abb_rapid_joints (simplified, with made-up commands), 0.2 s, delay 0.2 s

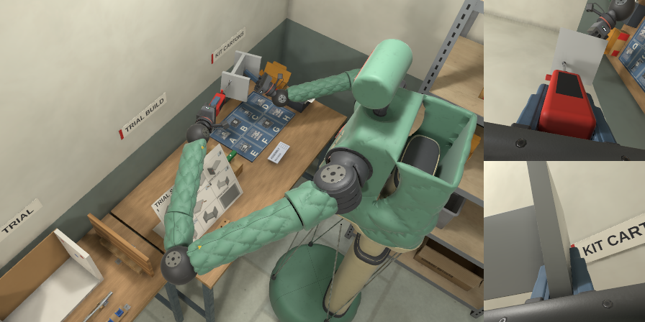R joints 7 59 -37 117 90 53 142, 704 -369 1201, 86 8 51, 18 -97 -16, 16. L joints 65 52 -75 123 -67 18 -128, 662 -9 1321, 18 -97 -17, -5 17 -98, 42. Torso joints 934. Base. Camera 39 1030 2596, 25 -53 -81, -88 -47 4
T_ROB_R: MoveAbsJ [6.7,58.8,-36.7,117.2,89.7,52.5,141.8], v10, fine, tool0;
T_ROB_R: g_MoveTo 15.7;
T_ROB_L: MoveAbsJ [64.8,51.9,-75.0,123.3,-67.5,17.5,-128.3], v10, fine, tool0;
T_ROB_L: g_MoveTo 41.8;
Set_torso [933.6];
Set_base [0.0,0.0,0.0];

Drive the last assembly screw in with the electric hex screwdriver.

T_ROB_R: MoveAbsJ [7.0,59.5,-37.1,117.3,88.8,51.5,142.8], v20, fine, tool0;
T_ROB_R: g_MoveTo 0.0;
T_ROB_L: MoveAbsJ [64.8,51.4,-75.3,123.2,-68.4,16.8,-128.5], v10, fine, tool0;
T_ROB_L: g_MoveTo 31.7;
